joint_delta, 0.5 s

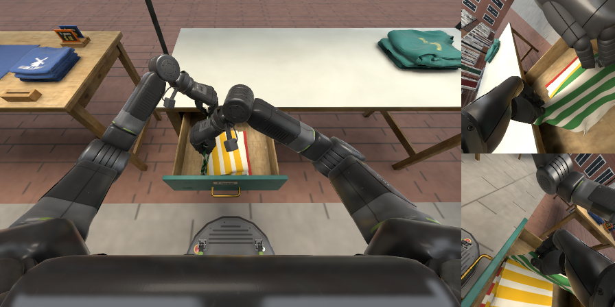R joints 61 14 -62 104 69 -77 -15, 389 86 836, 0 0 -100, -1 100 0, 0, tips 18 40 124, 19 57 127, 3 50 127, -13 47 122, -28 50 109. L joints 60 22 -39 79 73 -84 -56, 565 87 835, 16 0 -99, 0 100 0, 0, tips 15 -36 125, 21 -50 125, 2 -50 126, -12 -47 122, -27 -49 109. Torso joints 223. Base. Head 0 54. Camera 119 1 1292, 50 0 -87, 0 -100 0

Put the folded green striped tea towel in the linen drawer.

R472547512525512519471500t501530484i501477491m502487494r500500500l500500500 L502471477490469514523500t504467484i498518492m503511494r500499500l500500500 B500500500 E499500
